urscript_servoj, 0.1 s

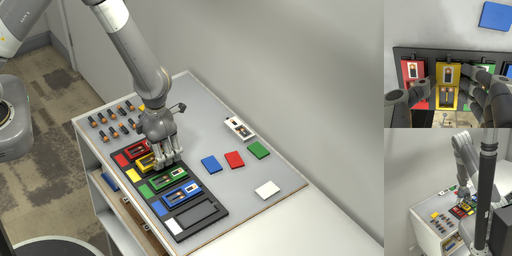R joints -13 40 -21 121 26 29 32, 505 -44 63, 0 0 -100, 29 -96 0, 44, tips 0 -35 176, 30 32 178, 0 32 178, -30 32 178. Torso joints 901. Base. Camera 299 -1163 1248, 19 70 -69, 96 -29 -2
servoj([-0.2297, 0.6903, -0.3736, 2.1134, 0.4506, 0.5079, 0.5502])
rq_move(182)
set_thumb([0.000, -0.035, 0.176])
set_index([0.030, 0.032, 0.178])
set_middle([0.000, 0.032, 0.178])
set_ring([-0.030, 0.032, 0.178])
set_torso([0.901])
set_base([0.000, 0.000, 0.0000])

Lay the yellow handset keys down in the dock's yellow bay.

servoj([-0.2219, 0.6988, -0.3667, 2.1107, 0.4569, 0.5003, 0.5464])
rq_move(207)
set_thumb([0.000, -0.026, 0.173])
set_index([0.030, 0.026, 0.177])
set_middle([0.000, 0.028, 0.178])
set_ring([-0.030, 0.027, 0.177])
